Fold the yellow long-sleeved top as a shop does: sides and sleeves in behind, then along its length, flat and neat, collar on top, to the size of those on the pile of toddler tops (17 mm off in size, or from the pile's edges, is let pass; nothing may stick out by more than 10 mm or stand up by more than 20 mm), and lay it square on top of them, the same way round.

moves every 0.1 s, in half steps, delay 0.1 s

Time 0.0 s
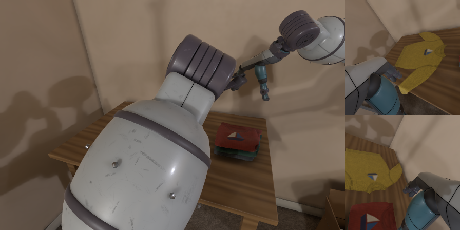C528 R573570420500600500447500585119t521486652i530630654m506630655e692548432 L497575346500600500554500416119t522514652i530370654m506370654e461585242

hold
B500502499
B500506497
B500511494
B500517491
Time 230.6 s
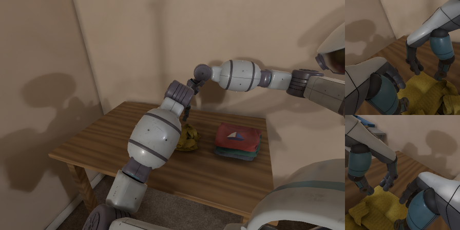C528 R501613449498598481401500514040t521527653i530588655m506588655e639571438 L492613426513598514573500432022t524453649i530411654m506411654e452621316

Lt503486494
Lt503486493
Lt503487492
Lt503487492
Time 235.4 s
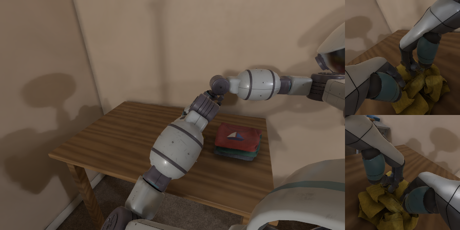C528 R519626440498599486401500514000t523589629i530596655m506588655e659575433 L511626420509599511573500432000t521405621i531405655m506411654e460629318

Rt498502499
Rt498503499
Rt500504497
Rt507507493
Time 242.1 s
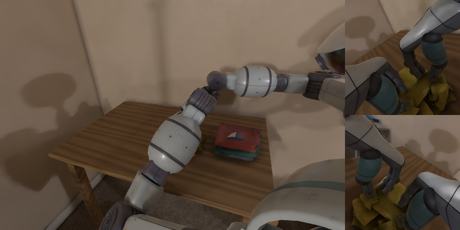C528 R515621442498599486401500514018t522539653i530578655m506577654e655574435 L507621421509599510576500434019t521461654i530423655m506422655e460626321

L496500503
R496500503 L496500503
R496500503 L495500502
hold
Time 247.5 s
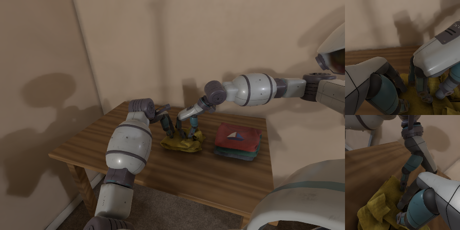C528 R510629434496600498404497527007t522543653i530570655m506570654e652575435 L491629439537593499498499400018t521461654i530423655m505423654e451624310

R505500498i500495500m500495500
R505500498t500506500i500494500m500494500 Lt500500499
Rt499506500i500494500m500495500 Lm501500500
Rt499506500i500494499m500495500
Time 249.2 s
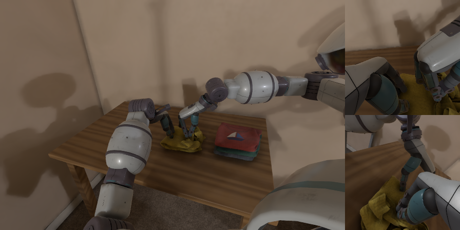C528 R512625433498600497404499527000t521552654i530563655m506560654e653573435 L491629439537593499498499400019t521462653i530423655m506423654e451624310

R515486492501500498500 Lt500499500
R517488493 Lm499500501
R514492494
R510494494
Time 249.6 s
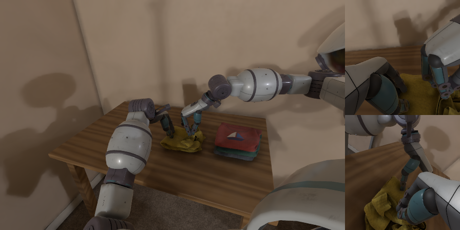C528 R516622432499600497404499527000t521552654i530563655m506560654e656572434 L491629439537593499498499400018t521461653i530423655m505423655e451624310

R505498498
Lt500501500
Lm501499500
hold
hold
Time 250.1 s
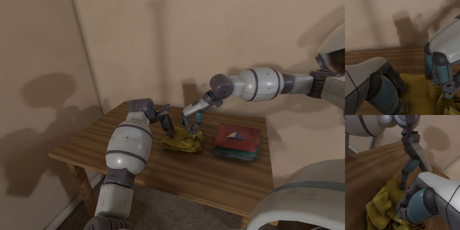C528 R517622431499600497404500527000t521552654i530563655m506560654e657572434 L491629439537593499498499400019t522461653i530423655m506422655e451624310

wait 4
Lm500499500
hold
hold
R504500497
R510500494 Li500500501
R518502492498502499500
R522502489 Lt500500499
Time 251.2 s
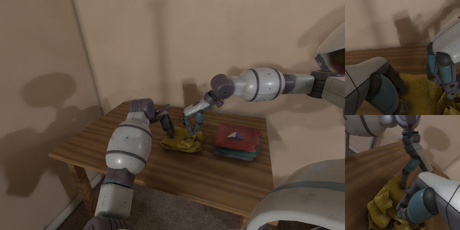C528 R519622430499600497404500528000t521552654i530563655m506560654e659572434 L491629439537593499498499400019t522461653i530423655m506422655e451624310

R524504490 Lm499500500
R524506490 Li500500499
R521510491
R519514490e522498493
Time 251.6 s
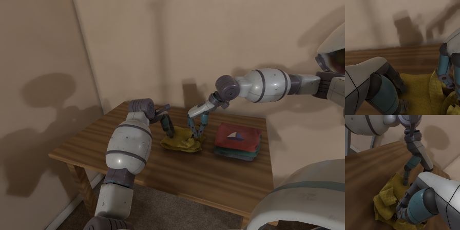C528 R524623428499600497404500528000t521552654i530563655m506560654e664572432 L491629439537593499498499400018t522461652i530423655m505423654e451624310

R515514492 Lt499501501
R511510497
R505506498 Lm501500500
hold
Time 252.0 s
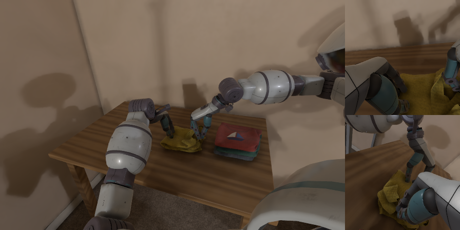C528 R526625427499600496404500528000t521552654i530563655m506560654e666572431 L491629439537593499498499400019t521462653i530423654m505423654e451624310

hold
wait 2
R500504500i499488495 Lt500499500
R502506501t502509497i499494498m500501500
R503506499500498500500t501497499i500506501m500510501
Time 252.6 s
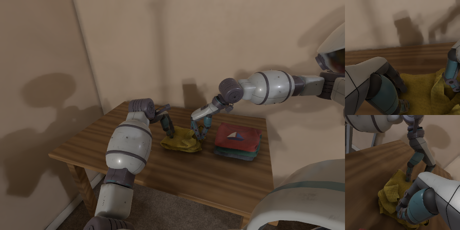C528 R526626427499600496404500528000t521552653i531564655m506560654e666572431 L491629439537593499498499400018t521461653i530423654m506423654e451624310

R503506499t501490499i500513500m500512500
R503504499t501488500m500511500
R504502500i500510499m500509501
R505500498i499505499 Li499499500
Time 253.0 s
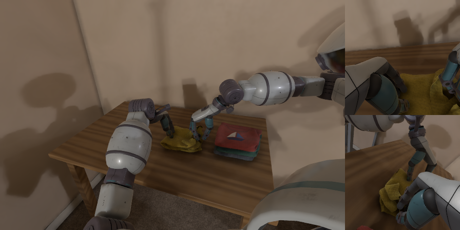C528 R527627427499600496404500527013t522541653i531575655m506574654e667573431 L491629439537593499498499400018t521461653i530423654m506423654e451624310

R506500497t500498500m500504500 Lt500501500
R505500498 Lm499500500
R505500498
R504498497
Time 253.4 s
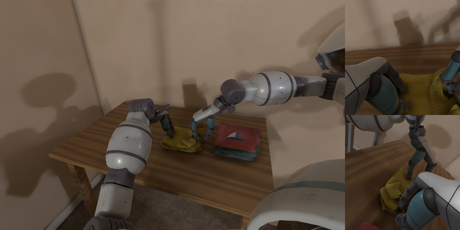C528 R528627426499600496404500527018t522539653i530577655m506577654e668573430 L491629439537593499498499400019t521461653i529423654m505423654e451624310

R503494499 Li501500500
R498484499 Li501500501
R496474500500502500500
R494472499 Lm501499501
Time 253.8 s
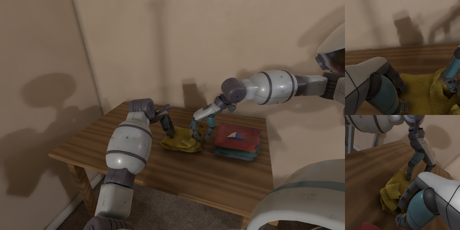C528 R528624426499600497404500528018t522539653i530577655m506578654e668572431 L491629439537593499498499400018t521461653i530423655m505423654e451624310

R492476498500504500500
R489482499
R485488499501504498500
R477492497503506499500e474490511
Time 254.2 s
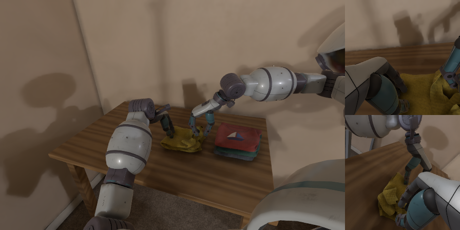C528 R526619426499600497405500530018t522539653i530577655m506578654e665571432 L491629439537593499498499400019t521461653i530423655m506422655e451624310

R471494496503506499500e464492512
R466496496504506497500 Li500500499
R464498495505506498500 Lm500500499
R477498497
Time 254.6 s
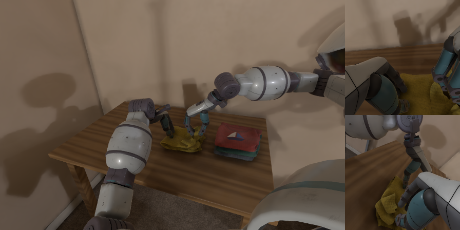C528 R519618425500600500406501535018t522539653i530577655m506578654e657570435 L491629439537593499498499400018t521461653i530423654m506423655e451624310

R492500498502502501500 Li500499500
hold
hold
Lt500500501m499500501
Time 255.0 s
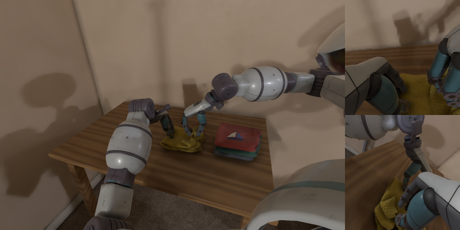C528 R518618424500600500407500536018t522539653i530577655m506578654e656570435 L491629439537593499498499400019t521462653i530423654m506423654e451624310

R500500500t500504501i500504500m500504500
Rt502515495m500504499
Rt502515495i500504500m500504499
Rt502515495i500505500m500505500 Lt499500499
Rt503514494i500505501m500506501 Li500500501
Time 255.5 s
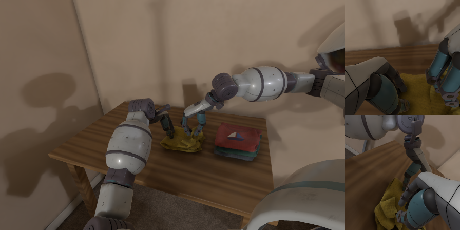C528 R518618424500600500407500536009t524553649i530581655m506582653e656570435 L491629439537593499498499400018t521461654i530423654m505423655e451624310

Rt503514494i500506501m500506501 Lm501499500
Rt503514493i500506501m500506501
Rt503513492i500505500m500506500
Rt503513491i500504499m500506500
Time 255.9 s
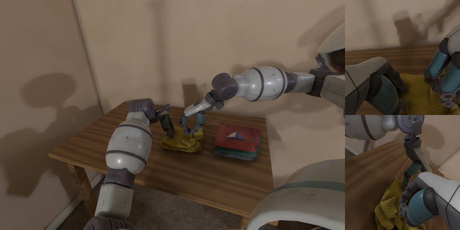C528 R518618424500600500407500536000t527569642i530589656m506589655e656570435 L491629439537593499498499400018t521461653i530423655m506423654e451624310

Rt503512491i500504500m500506500
Rt503512490i500506500m500506500
Rt503510491i500507500m500506500 Li500500499
Rt502509493m500506500 Lt501500500
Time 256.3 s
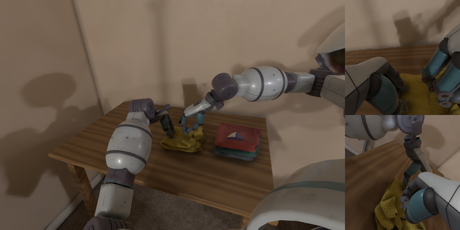C528 R518618424500600500407500536000t531584631i530595655m506597655e656570435 L491629439537593499498499400018t521461653i530423655m506423654e451624310

Rt502507494i500506500m500506500 Lt501500500
Rt501506495i500506500m500506500 Li500499500
R496502498t502509490i500505499 Lt499500500m499500500
R492504498t491506495 L500502500
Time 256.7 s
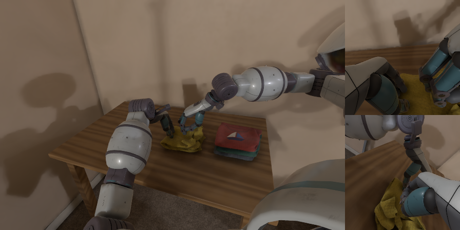C528 R518618424500600500407500536000t533592625i530604655m506604654e656570435 L491629439537593499498499400018t522461653i530423654m506423654e451624310

R488510496498500499500t487502498i500501500
R485512494t487500500 L500504500
R481516492t493499501
R483520493t497498502 L500504500t500501500
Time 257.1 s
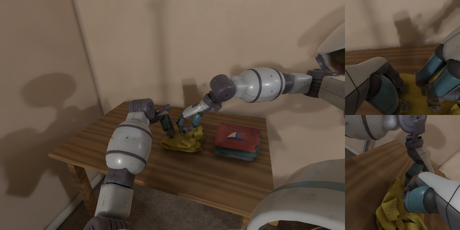C528 R515620423500600500407501535000t521595622i530606655m506606654e652572436 L491629439537593499498499400018t521461653i530423654m505423654e451624310

R491526495t498497502 Li500500501
R496530498t498497502
R501530498t498497503 Lm501500501
R503528499t499498502
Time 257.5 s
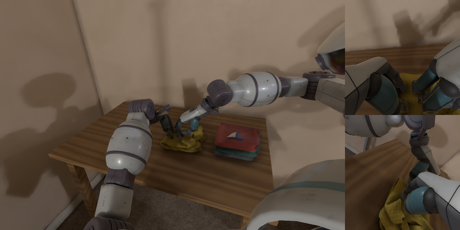C528 R513626422501600500407501536000t518592625i530606655m506606654e651575435 L491629439537593499498499400018t521462653i530423655m505423654e451624310

R504520497e505502498 Lt500500501
R506510497t499499501 Lm500499500
R511504492
R516504488
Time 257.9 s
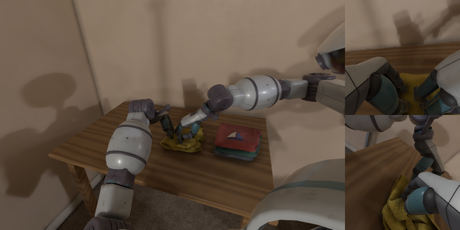C528 R514629422500600500407500536000t517590627i530606655m506606654e653576435 L491629439537593499498499400018t522461654i530423655m506423655e451624310

R518502487t499500501 Lt499500500m500499500
R521500486
R521500486 Lt499500499i500499499m500499500
R519500485t499500501
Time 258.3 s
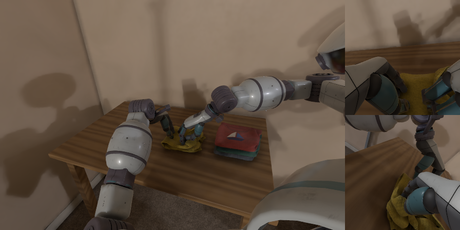C528 R518630419500600500407500536000t516590628i530608655m506606654e657576434 L491629439537593499498499400018t522462654i530423655m506423654e451624310

R519502485
R519502485
R520500484t499499501 Lt498499500
R520500484
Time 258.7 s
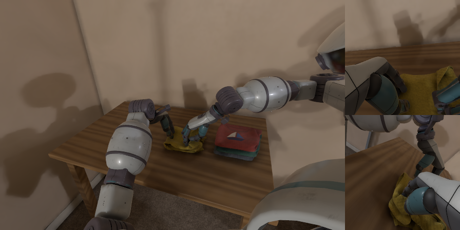C528 R523630416500600500407500536000t515590629i529609655m506606654e660576433 L491629439537593499498499400019t522462653i530423654m506423654e451624310

R521502486t500500501 Li499498501
R520502488 Lm500501500
R517500489t500501500e515492497
R516500488e511492497
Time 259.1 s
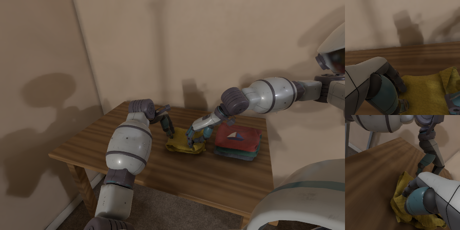C528 R527630413500600500407500536000t515589630i530607655m506606654e664575432 L491629439537593499498499400019t520461653i529422655m506422654e451624310

R512500490t501501498e511496497 Lt501500500i501501500
R511502492t503502497
R507502495
R504500497t502503497
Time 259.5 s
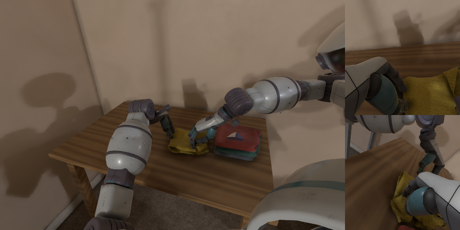C528 R529630411500600500407500536000t516591628i530607655m506606654e666575431 L491629439537593499498499400018t521461653i530422655m506423654e451624310

R501500498t501502497
Rt501502498
hold
hold
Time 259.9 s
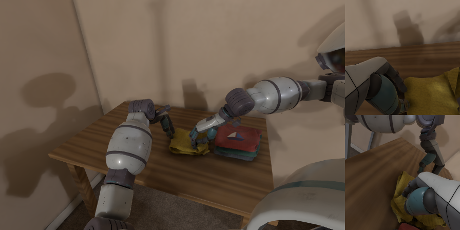C528 R530630411500600500407500536000t519594625i530606655m506606654e666575431 L491629439537593499498499400018t521461653i530422655m506423654e451624310

Rt499500500
Rt499499501
Rt500498502
Rt499498502
Rt499498502
Rt498498502
hold
Rt498499501
Rt499499501
Rt499499501
R500498500t503466520i500498500m500497500 L500498500t500503500i500498500m500497500
